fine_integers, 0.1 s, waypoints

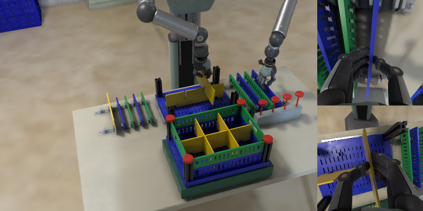R 440 6 185, -34 13 -93, -5 99 16, 0, tips 0 -8 142, 23 7 147, 0 8 147, -23 9 147. L 443 383 60, 0 0 -100, -15 99 0, 2, tips 0 12 144, 23 -8 146, 0 -8 146, -23 -8 146. Base. Camera 1978 -348 1314, -76 5 -65, 11 99 -6
43977,607,18505,1015,-27926,-2105,0,0,-779,14220,2303,676,14713,0,812,14671,-2303,944,14654,44273,38320,5996,-2351,31310,-42,175,0,1159,14443,2303,-802,14600,0,-785,14552,-2303,-790,14599,0,0,0

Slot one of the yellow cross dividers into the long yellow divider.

43705,349,18095,913,-27994,-2659,0,0,1696,12734,2303,-1103,13821,0,-846,13901,-2303,-708,13869,44265,38356,5999,-2233,31325,-76,0,0,-1469,12967,2303,660,13907,0,995,13659,-2303,670,13905,8,-12,0
